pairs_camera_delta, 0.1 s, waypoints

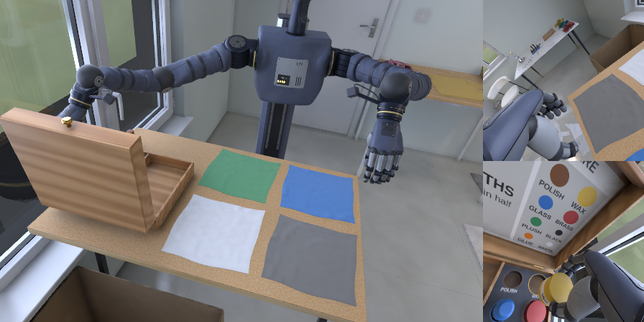R -493 -28 968, -8 81 59, -55 45 -70, 47, tips 15 13 125, 24 75 126, 6 76 126, -10 43 56, -22 42 51. L 333 24 859, -9 81 58, 25 -54 80, 56, tips 15 -12 124, 21 -82 126, 4 -82 125, -12 -83 122, -28 -85 109. Base. Camera 1569, 9 -81 -58

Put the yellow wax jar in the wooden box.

R: position x=-9 y=+49 z=-4 rotation rx=-0.2 ry=-1.7 rz=-0.5 grip=-15 thumb thumb_x=+1 thumb_y=+16 thumb_z=-2 index index_x=-1 index_y=-9 index_z=-2 middle middle_x=+0 middle_y=-9 middle_z=-2 ring ring_x=+0 ring_y=+0 ring_z=+0 little little_x=+0 little_y=+0 little_z=+0 | L: position x=+1 y=-1 z=+0 rotation rx=+0.0 ry=-0.1 rz=+0.0 grip=+1 thumb thumb_x=+0 thumb_y=+1 thumb_z=+0 index index_x=+0 index_y=+0 index_z=+0 middle middle_x=+0 middle_y=+0 middle_z=+0 ring ring_x=+0 ring_y=+0 ring_z=+0 little little_x=+0 little_y=-1 little_z=+0 | base forward=+0 left=+0 turn_left=+0.0
